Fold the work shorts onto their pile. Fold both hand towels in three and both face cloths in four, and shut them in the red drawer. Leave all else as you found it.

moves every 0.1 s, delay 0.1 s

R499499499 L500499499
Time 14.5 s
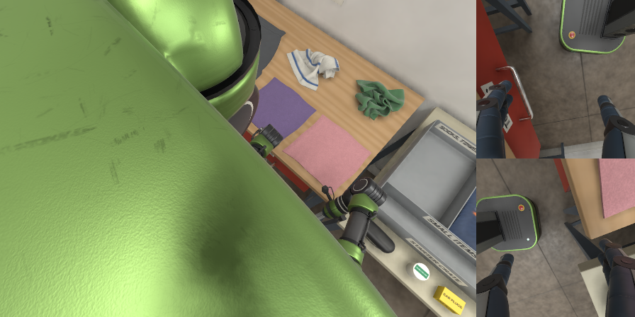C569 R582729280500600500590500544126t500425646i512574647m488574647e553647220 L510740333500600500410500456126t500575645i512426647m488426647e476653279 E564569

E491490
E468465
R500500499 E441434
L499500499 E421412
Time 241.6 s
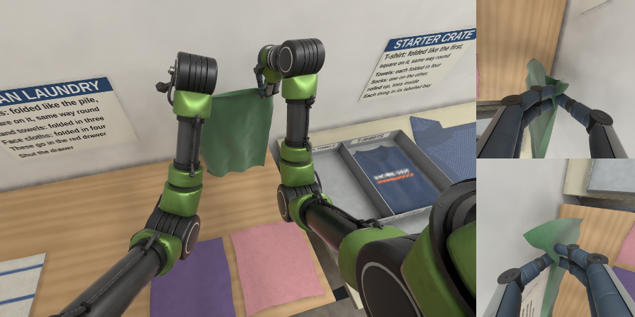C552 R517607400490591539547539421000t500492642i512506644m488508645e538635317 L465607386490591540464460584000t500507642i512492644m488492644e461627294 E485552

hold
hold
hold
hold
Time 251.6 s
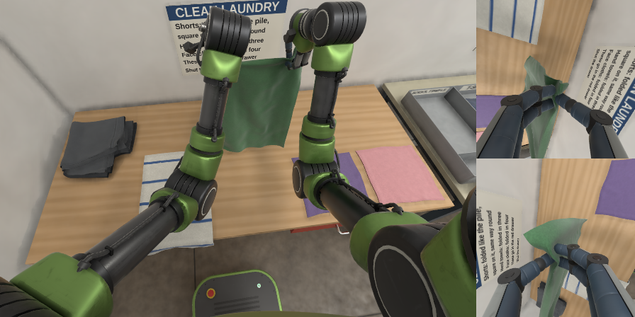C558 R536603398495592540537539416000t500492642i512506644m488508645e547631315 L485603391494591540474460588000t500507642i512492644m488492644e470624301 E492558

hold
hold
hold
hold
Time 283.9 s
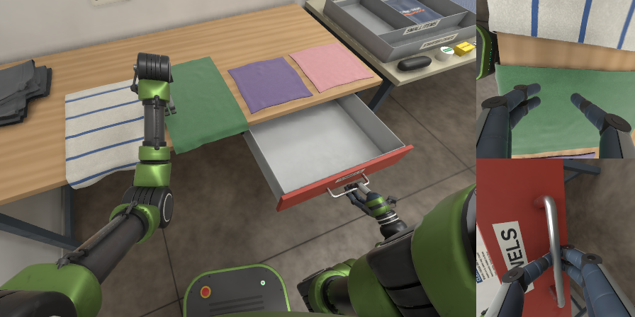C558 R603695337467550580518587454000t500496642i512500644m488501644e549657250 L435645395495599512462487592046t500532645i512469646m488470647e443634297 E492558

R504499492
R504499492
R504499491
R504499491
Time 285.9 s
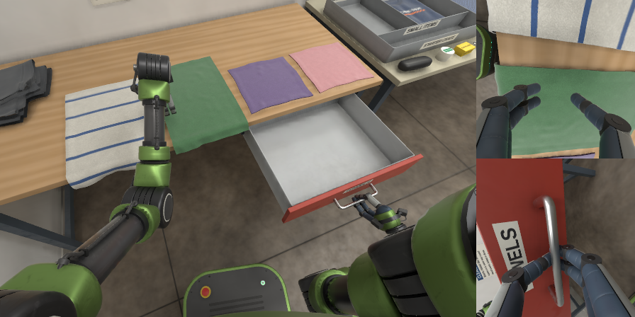C558 R607695327467550580519587454000t500495643i512500644m488500644e550657250 L435645395495599512462487592046t500532645i512469646m488470647e443634296 E492558

Rt500519489
R500498500
hold
hold
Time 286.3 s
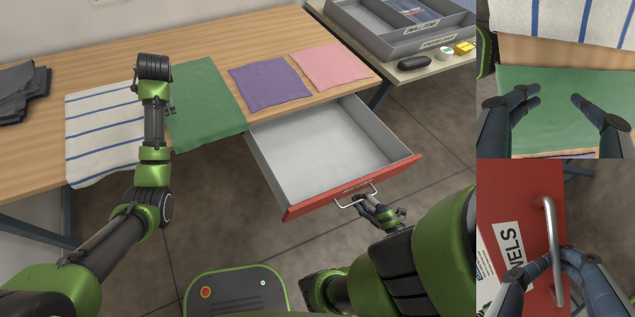C558 R606695328467550580518587454000t500496642i512500644m488500644e549657251 L435645395495599512462486592046t500532645i512469646m488470647e443634297 E492558

hold
R500499499
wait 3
R500499499
hold
hold
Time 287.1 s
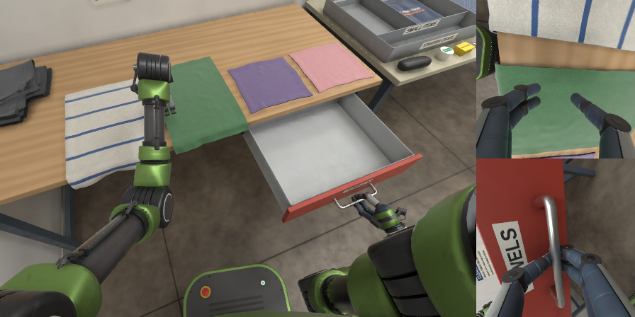C558 R606695328467550580518587454000t500497642i512500644m488501644e549657251 L435645395495599512462486592046t500532645i512469646m488470647e443634297 E492558

hold
R500499499t500517490
Rt500516490i500487493m500490494
Ri500488493
hold
Rt500515490m500491494
Rt500503497i500501498m500500499
Rt500492502i500509502m500508503
Rt500483503i500518503m500516504
Rt500476503i500519503m500520503
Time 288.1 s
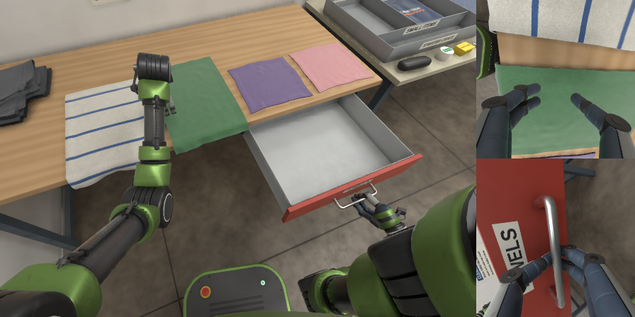C558 R606695328467550580518587454002t500489643i512508646m488508646e549657251 L435645395495599512462486592046t500532645i512469646m488470647e443634297 E492558

Ri500519501m500519501
Rt500491500
Rt500498500m500506500
Ri500502500
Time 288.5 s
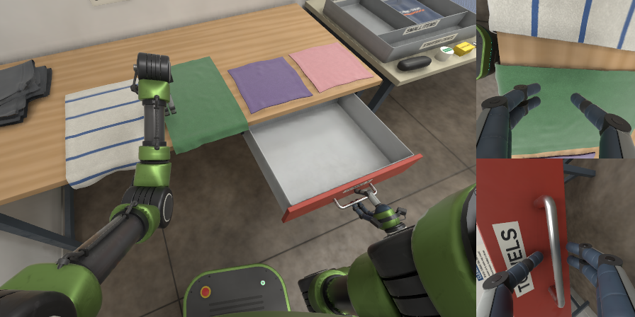C558 R606695328467550580518587454037t500472645i512526647m488526647e549657251 L435645395495599512462486592046t500532645i512469646m488470647e443634297 E492558

hold
Rt500501501
Ri500499500m500499500
hold
Rt500501501i500499500
Rt500501500
R500499498t500496500i500504500m500504500
R503498492t500494500m500505500 Lt500496500i500503500m500503500
R507497485i500504500m500504500 Lt500500501i500500501m500501500
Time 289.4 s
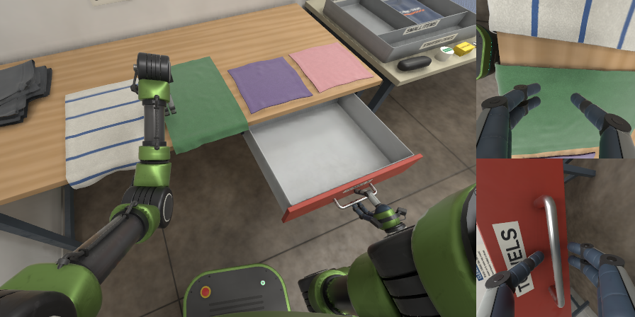C558 R607695327467550580518587454040t500471646i512528647m488528647e549657251 L435645395495599512462486592044t500531645i512470646m488470647e443634297 E492558

R508494481 Lt500500501i500501500
R508492482 Lt500501500m500499500
R506490485
R504488488
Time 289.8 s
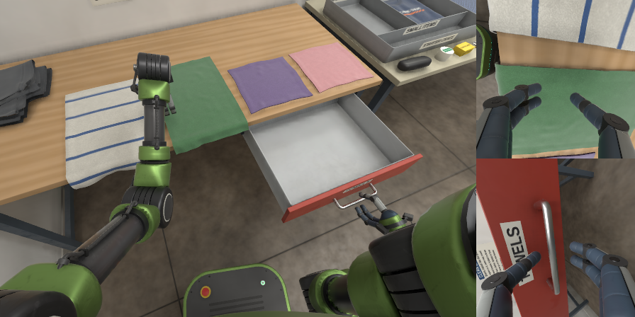C558 R609693322467550580518587454044t500469646i512530647m488530647e550657251 L435645395495599512462486592044t500531646i512471646m488471646e443634297 E492558

R502483492498500499500
R500477496497499498500
R498467498495499497500
R497458498494500497500
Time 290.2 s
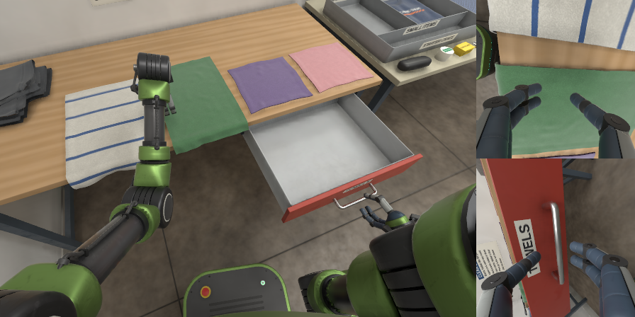C558 R610686320468553579520585451044t500469646i512530647m488530647e548657251 L435645395495599512462486592044t500531646i512471646m488470647e443634297 E492558

R496451498493500497500
R495449499493500497500
R493453500493499497500
R490458501493499496500
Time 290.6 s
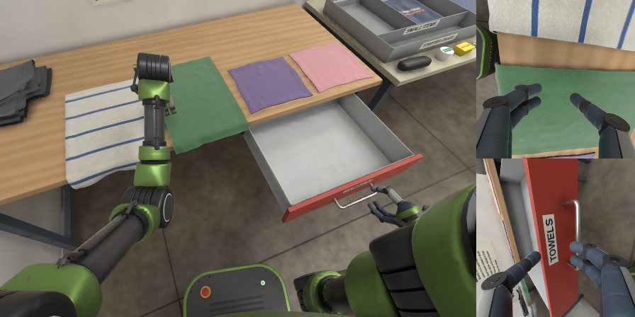C558 R609670320470561573523579444044t500469646i512530647m488530647e546657250 L435645395495599512462486592044t500531646i512471646m488470647e443634297 E492558

R484463506492499496500
R477465512491499495500
R468467520491499495500
R461468526491498494500
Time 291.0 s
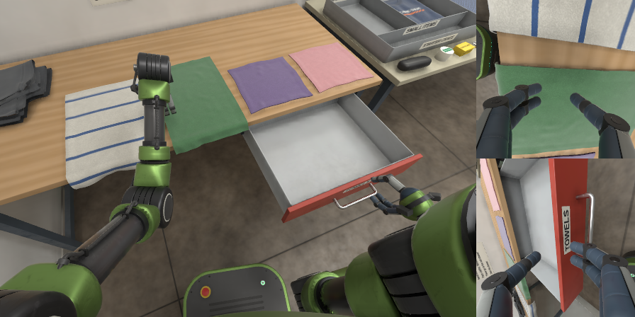C558 R602658323473570566528572436044t500469646i512530647m488530647e544657249 L435645395495599512462486592044t500531646i512471646m488470647e443634297 E492558

R454470531491498495500
R450471534491498495500
R447474537491499495500
R446477539491499494500
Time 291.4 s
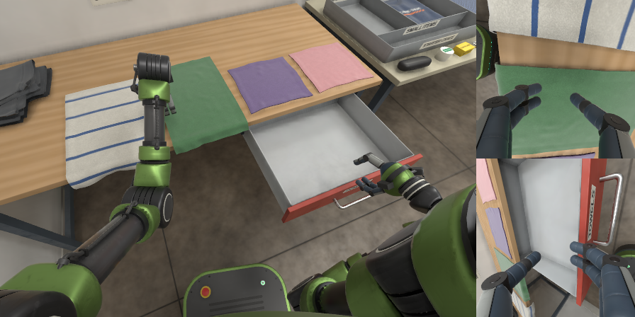C558 R586649334476579557534561429044t500469646i512530647m488530647e543656246 L435645395495599512462486592044t500531646i512471646m488470647e443634297 E492558

R447482539492499494500
R448486538492498495500
R451491537492498496500
R452495536493498496500
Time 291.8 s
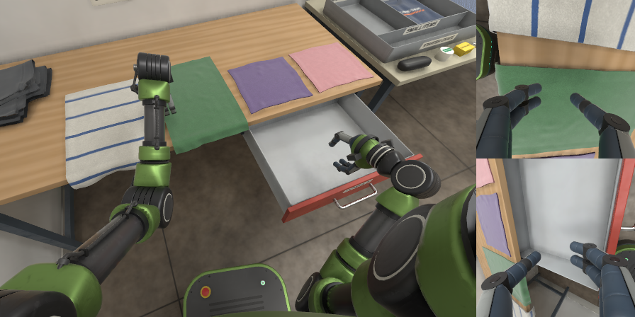C558 R569645347481586547539551423044t500469646i512530647m488530647e549657249 L435645395495599512462486592044t500531646i512471646m488470647e443634297 E492558

R453497536493498496500 L499500499499500499500
R452499536494498497500 L499501499
R451499537493498497500 L499501499498500499500
R450500538494498497500 L499501500
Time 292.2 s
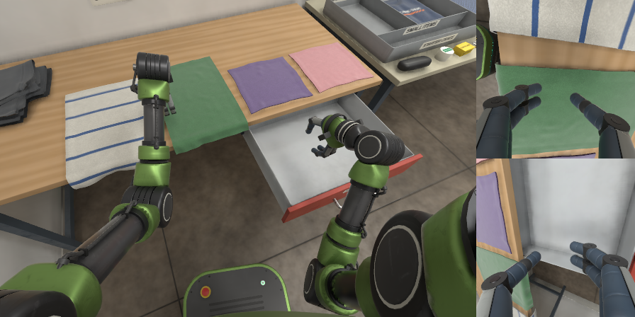C558 R553644359484590539543543420044t500469646i512530647m488530647e553656259 L435646395495599511462488592044t500531646i512471646m488470647e443634297 E492558

R450499539494498497500 L499502500
R449499539494498497500 L499503500499500499500
R449499539493498497500 L499503500498500499500
R449499539493498496500 L499503500
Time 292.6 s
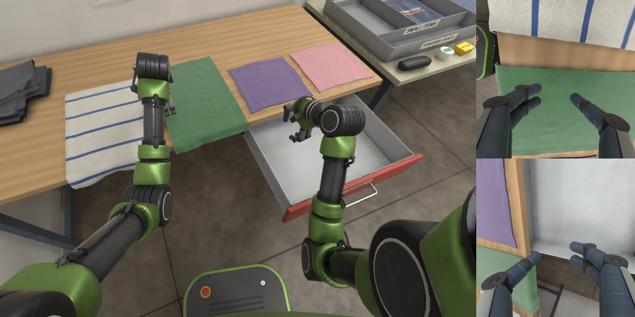C558 R537645372486594532546534418044t500469646i512530647m488530647e551654274 L435647395496599509462490592044t500531646i512471646m488470647e443633298 E492558

R450499539494498496500 L499503500
R451499539494498497500 L499504499499500500500
R453499538494498497500 L499505499499500499500
R455499537494498497500 L499505500498500499500
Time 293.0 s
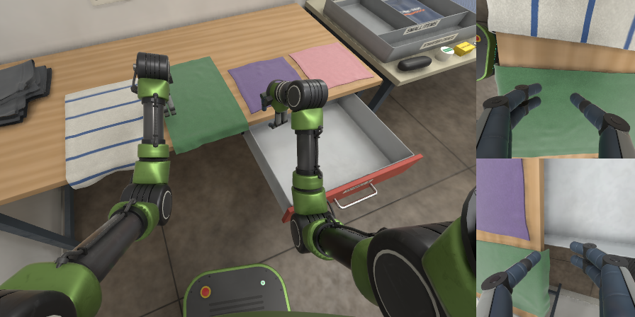C558 R520645385490597523549525417044t500469646i512530647m488530647e545648290 L435648395497600508462491592044t500531646i512471646m488470647e443633298 E492558

R458500535494498497500 L500505500
R460500534494498497500 L500505500
R463500532494498497500 L500505500499500499500
R466499530494499497500 L500505500
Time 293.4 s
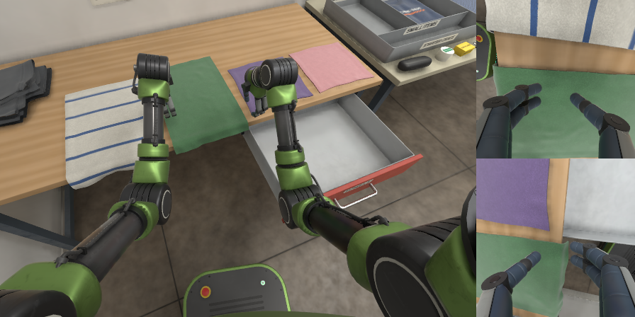C558 R507645397493599515552517416044t500469646i512530647m488530647e538640303 L435650396497600506462493592044t500531646i512471646m488470647e442633298 E492558

R470500528494499497500 L499505500498500499500
R473502526495499497500 L499506500
R476505524496499498500 L499506500
R478508522497499498500 L500506500499500499500
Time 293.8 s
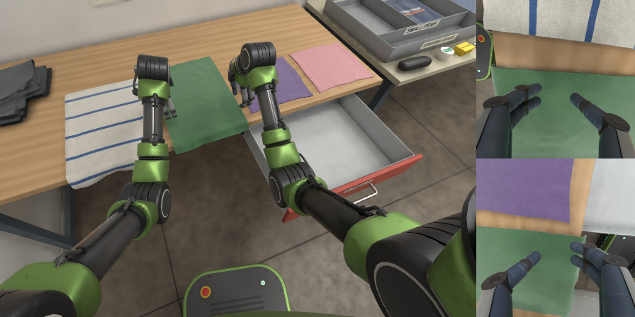C558 R497646406497600508554509416044t500469646i512530647m488530647e532631313 L435652396498600504462495592044t500531646i512471646m488470647e442633298 E492558

R479511521497500499500 L500507500498500499500
R481514520497500499500 L500508500
R482518519497500499500 L500509500498500500500
R484520518497500499500 L500509500498500500500
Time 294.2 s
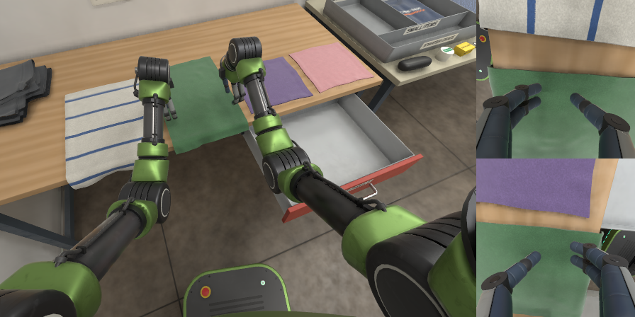C558 R490651413499600504554504416044t500469646i512530647m488530647e528623319 L435655396499600502462498592044t500531646i512471646m488470647e442632298 E492558

R486521516497500499500 L500509500498500499500
R488520515497500499500 L500508500
R492514510 L499506500
L500503499
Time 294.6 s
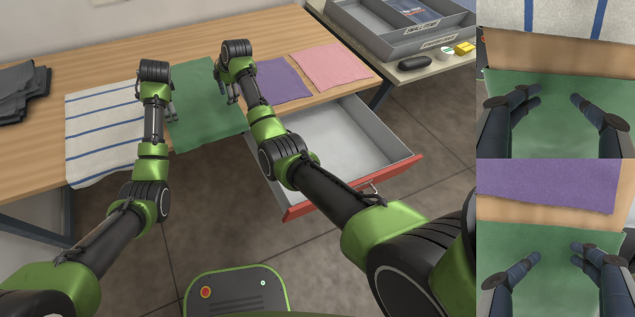C558 R486658419500600500554500416044t500469646i512530647m488530647e525616323 L435658397500600500462500592044t500531646i512471646m488470647e442632298 E492558

R499502500
hold
hold
R501499499
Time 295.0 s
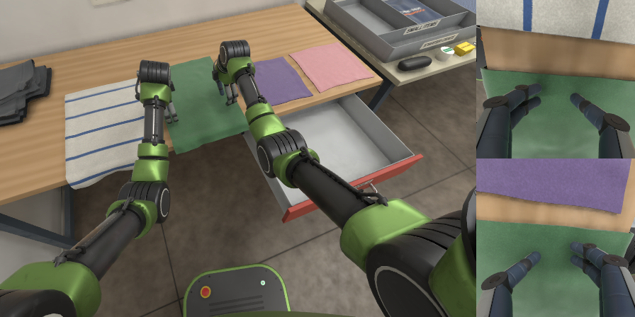C558 R486659419500600500554500416044t500469646i512530647m488530647e525616324 L435659396500600500462500592044t500531646i512471646m488470647e442632298 E492558

hold
hold
R502499499 L500499499
hold
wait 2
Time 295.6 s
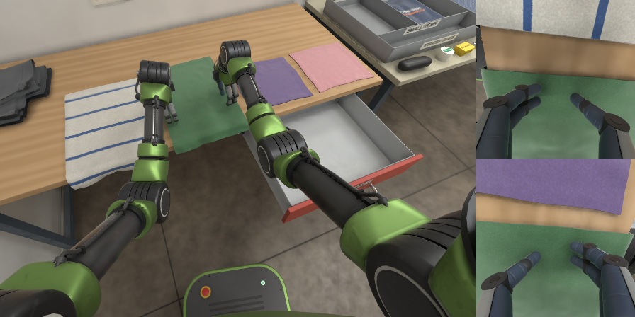C558 R486659419500600500554500416044t500469646i512530647m488530647e525616324 L434659396500600500462500592044t500531646i512471646m488470647e442632298 E492558

hold
R500501499 L500501499
R500503499 L501504499499500500500
R500505499 L501506499
R500506499 L501506499
R500506499 L501506499
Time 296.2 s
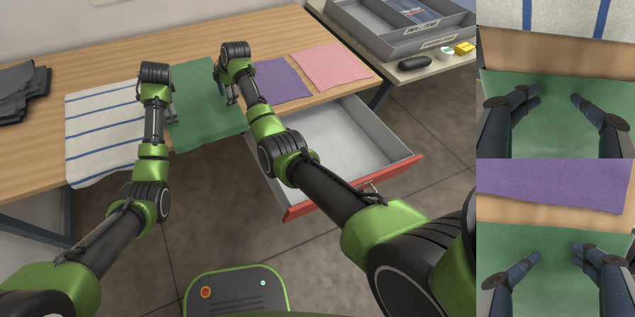C558 R486660419500600500554500416044t500469646i512530647m488530647e525616323 L435660397500600500462500592044t500531646i512471646m488470647e442632298 E492558

R500505499 L501506499
R500505499 L501505499
R500504499 L501505499
R500505499 L500505499
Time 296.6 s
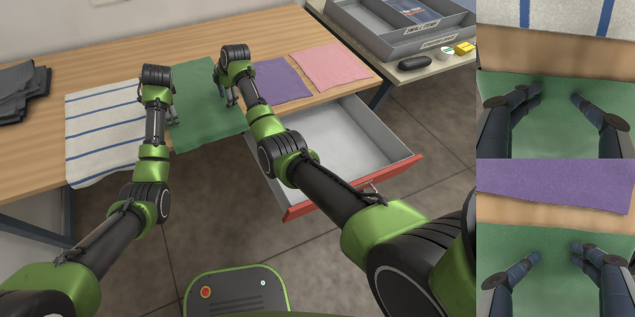C558 R486662419500600500554500416044t500469646i512530647m488530647e525616323 L435662397500600499462501592044t500531646i512471646m488470646e442633298 E492558

R500505499 L500505499i500499500
R500499499 L500499499
Rt500501500
hold
